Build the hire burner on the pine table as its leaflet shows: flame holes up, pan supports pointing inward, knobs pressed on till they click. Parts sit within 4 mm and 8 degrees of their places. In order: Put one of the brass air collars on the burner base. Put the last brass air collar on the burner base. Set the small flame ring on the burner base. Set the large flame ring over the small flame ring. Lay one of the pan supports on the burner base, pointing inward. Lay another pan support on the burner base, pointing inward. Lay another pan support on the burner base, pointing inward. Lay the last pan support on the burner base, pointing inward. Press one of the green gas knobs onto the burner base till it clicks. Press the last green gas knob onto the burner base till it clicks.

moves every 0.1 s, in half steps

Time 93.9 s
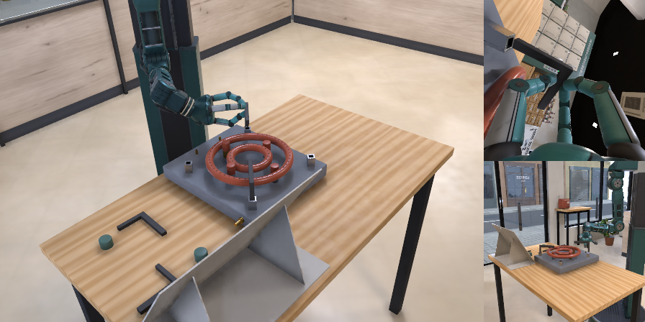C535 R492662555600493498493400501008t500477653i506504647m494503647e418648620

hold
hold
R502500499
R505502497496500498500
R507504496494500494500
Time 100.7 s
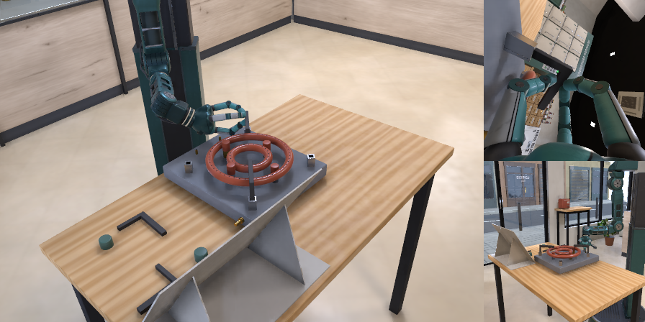C535 R492669554600490500490400502007t500477653i506503647m494503647e418649619

R500510500i479486481
R500510500i479486481
Ri479486481
Ri479486481
Ri479486481
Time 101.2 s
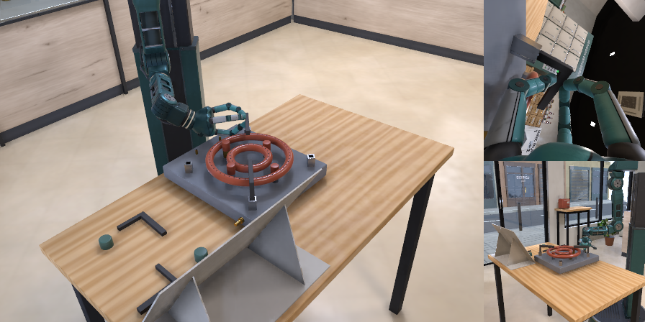C535 R492671554600490500490401502008t500477653i506504647m494503647e418649618

Ri479486481
Rt500526486i483488485m516491487
R498502501t500511496i493495495m506496496
Rt500499500i501500500m499500500
R498502501t500499500m499501500
R498502501t500498500i502501500m498501500
R496502500t500498500i502501500m498501500
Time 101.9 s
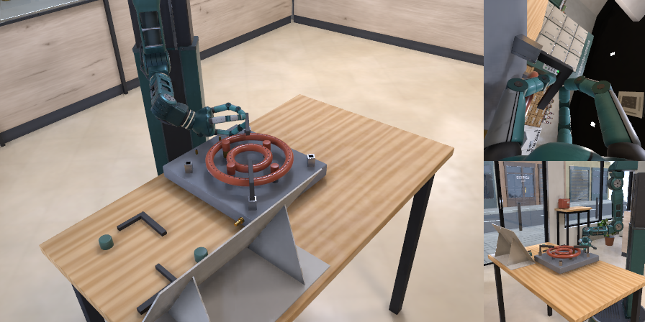C535 R492671554600490500490401502011t500475653i508504647m493504647e418649618

R493500500t500495500i506504501m494503501
R472494494498498504500i513508503m488507503
R448488485495496508500t500498499i513508504m487507504
R424484465490490525500t500501499m490506503
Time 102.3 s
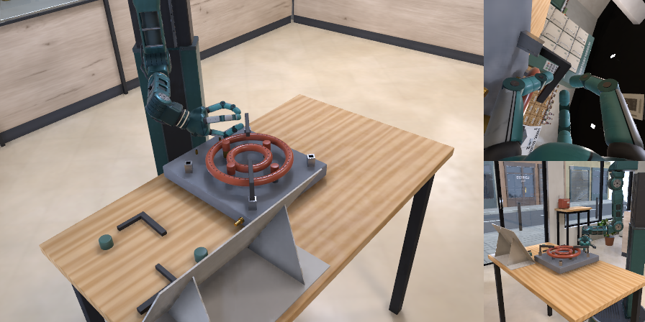C535 R486670553600493501493400504030t500470653i518511650m483510650e419649618

R409482448484486543500i505503502m494504502
R407484431482486554500m496502502
R415492424480486555500i502501501
R423496418480484555500
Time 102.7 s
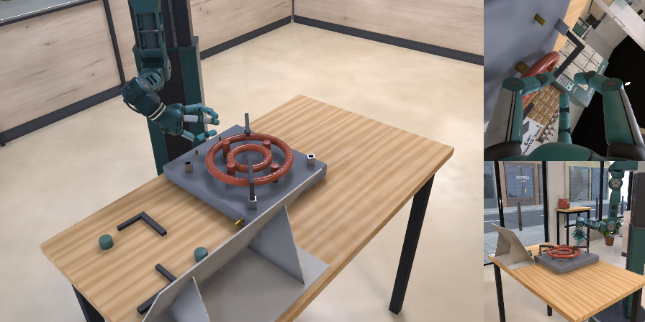C535 R468669541596527509525405516038t500472652i523513652m476514652e420649603

R428500415478484556500
R432504413478484556500
R434508409478484556500
R437514407478482556500
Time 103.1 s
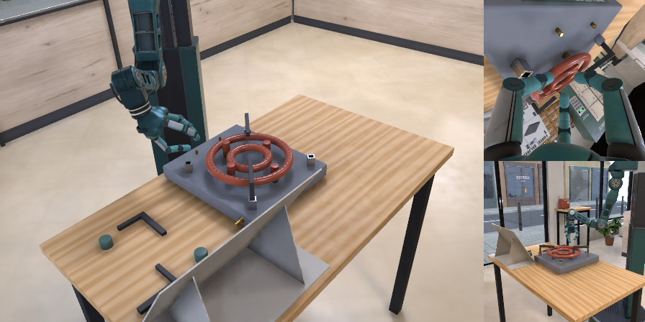C535 R454670525580559512553421532039t500472652i524514652m476514653e419645583

R440518403478482556500
R443524401479482558500
R446528399481482557500
R447532401481480557500
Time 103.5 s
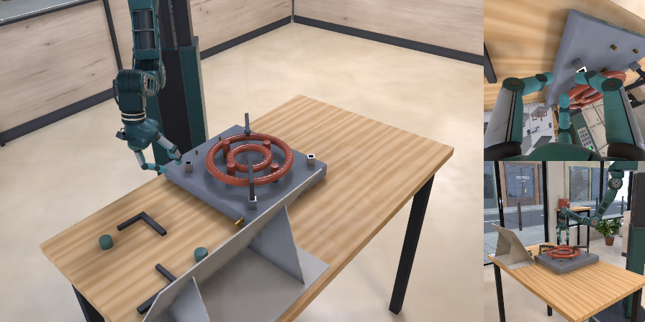C535 R441675505550586510572452549039t500472652i524514652m476514653e422638569

R449534400481480557500
R450542401482480558500
R453548406485480554500
R470546436488484538500
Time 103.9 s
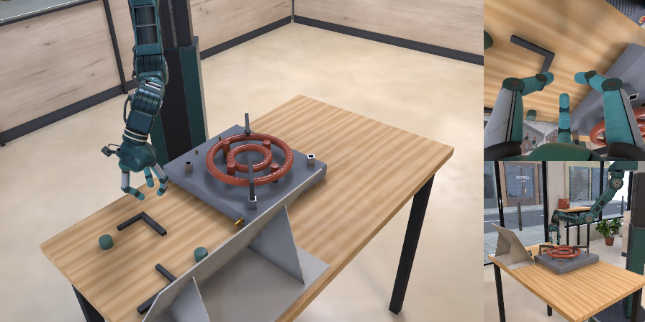C535 R428685483508600504575492565039t500472652i524514652m476514653e427631557

R487538468491492520500
R496524490
hold
R501502502
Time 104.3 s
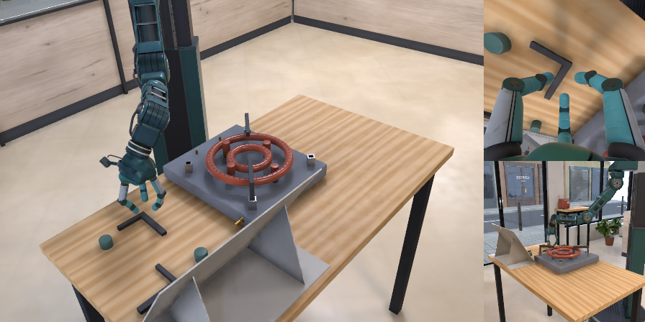C535 R426690478500600500573500568039t500472652i524514652m476514653e429629555

hold
hold
hold
R503518498
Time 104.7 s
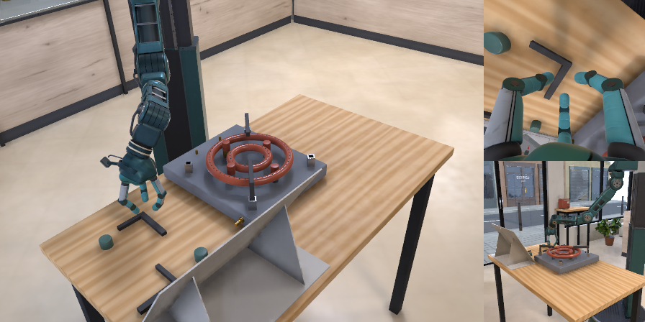C535 R426691478500600500573501568039t500472652i524514652m476514653e429629556

R507536496502498499500
R507542496
R503538498500500500500
R500530500
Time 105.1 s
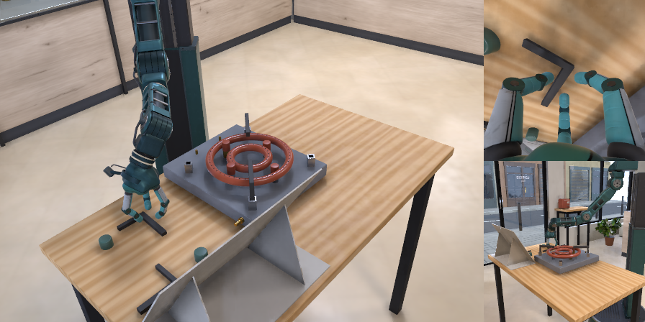C535 R427698478500600501573500568039t500472652i524514652m476514653e429627553

R500518500
R500506500
R500502500
hold
hold
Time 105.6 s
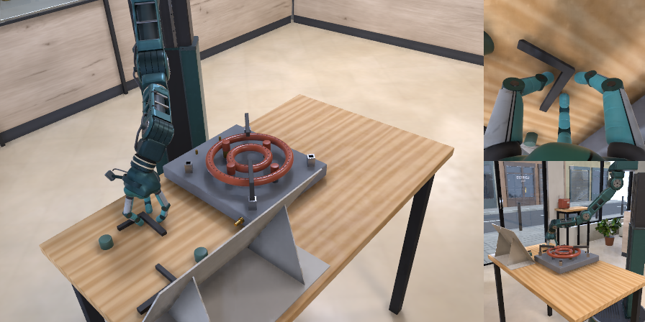C535 R427701478500600500573500568039t500472652i524514652m476514653e430626553

Rt500502500i498499500m503498500
Rt500508500i493496500m507496500
Rt500512500i490494500m511494500
Rt500512500i490494500m510494500
Rt500502499i496498498m504497498
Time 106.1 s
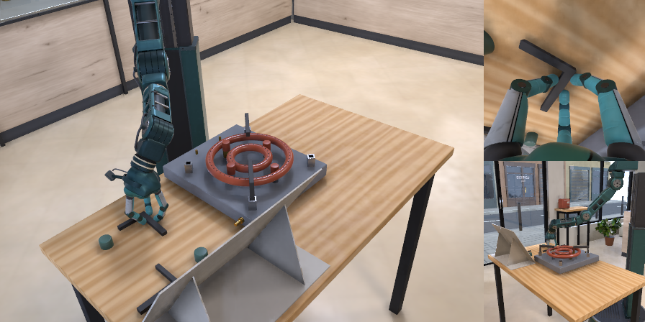C535 R427701478500600500573500568022t500480653i517510653m484509653e430626553

Rt500510494i486492491m514492491
Rt500520487i475486481m526485480
Rt500527483i472484478m528483477
R500496500t500528483i478487483m523486482
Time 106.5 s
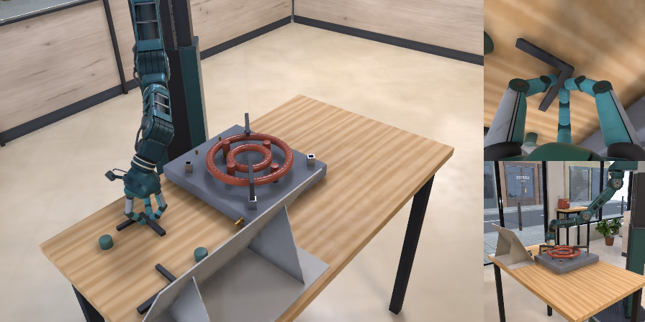C535 R427701478500600500573500568010t500478652i508505647m492505648e430626553

R502476499499500498500t500532482i483489487m519488486
R510450494497504495500i484489488m517488487
R543428482489516486500i484488489m517487487
R578420475481526477500t500532481i485487488m516487486
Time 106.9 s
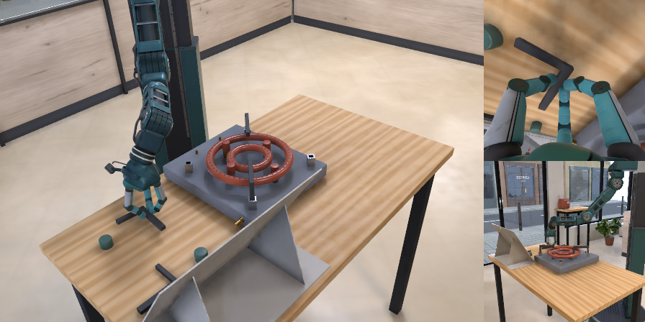C535 R431692476504600497576499565008t500477653i506504647m494504647e430628554

R602424467476534470500i485487487m516486486
R608436465477536467500t500531482i478487481m523487480
R613442465476536465500
R612444468477536463500
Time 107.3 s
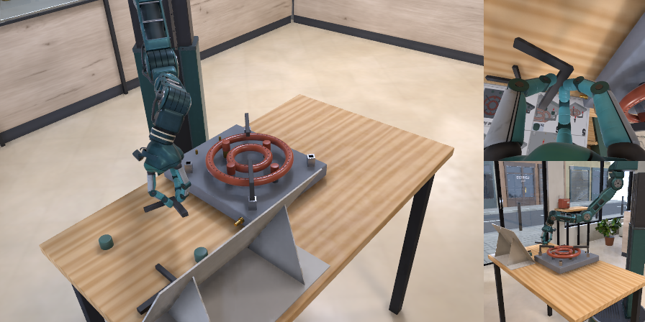C535 R453679469523594477589489545007t500477652i506503647m494503648e437626554

R613446470477536460500
R615450473477536460500
R617452476477534460500
R616454482478534457500
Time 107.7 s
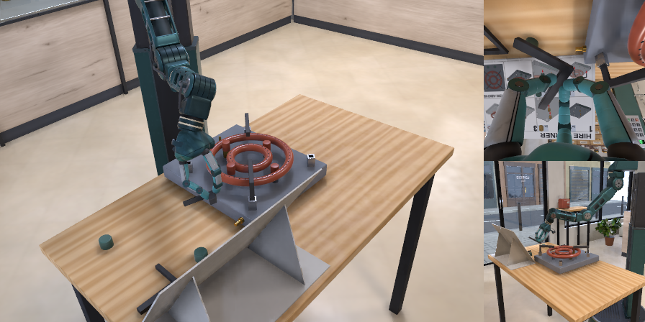C535 R478668463540580455591468525007t500477652i506503647m494503647e445623554

R613460488480534456500
R612462494480532456500
R607466506482532457500
R603472518482534457500
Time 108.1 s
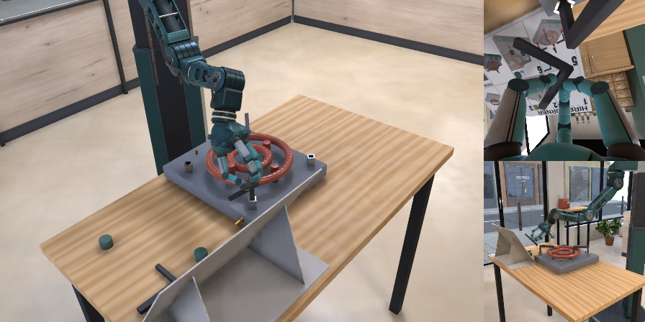C535 R501660461548558435582443510007t500477652i506503647m494503647e453622557

R595478535482534457500
R586482550484536456500
R574486565485536457500
R563492578486536459500
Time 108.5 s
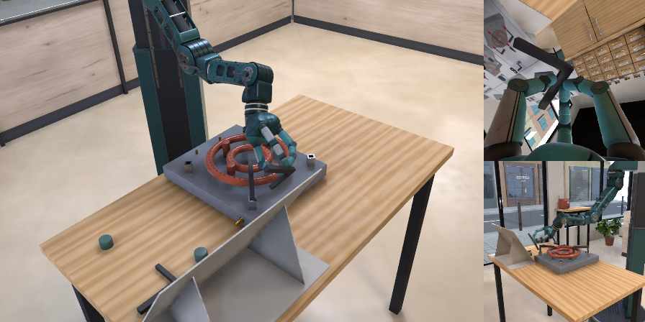C535 R520655470544535417562421499007t500477652i506503647m494503647e460625567

R553496589487536461500
R546500596487536461500
R536502600488534462500
R530506601488532462500
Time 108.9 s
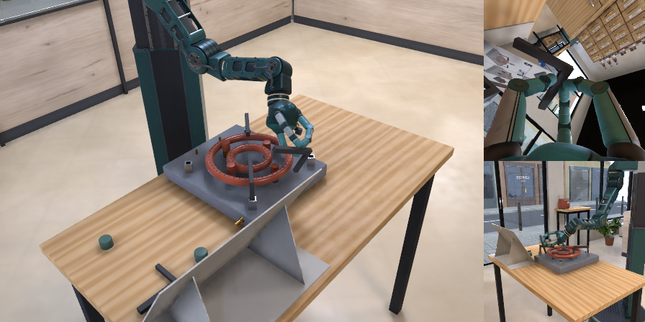C535 R529655490528518406537407494007t500477652i506503647m494503647e464630580

R529506602488532462500
R524510603488530462500
R522514599488528465500
R517522591489526467500
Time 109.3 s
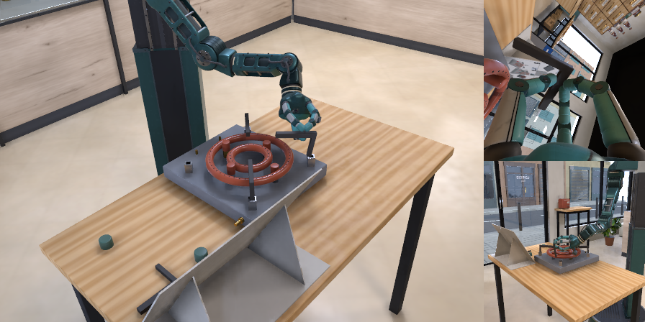C535 R534657511510505401511401497007t500477652i506503647m494503647e468632591

R510526562492516476500
R504526528496508490500
R499516506
R499506498
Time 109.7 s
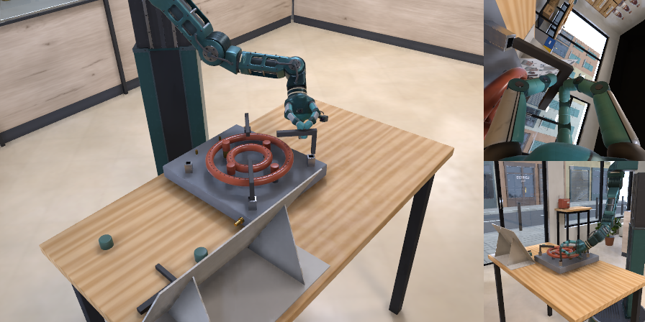C535 R535661519502500400501400500007t500477652i506503647m494503647e471630595

hold
hold
hold
hold
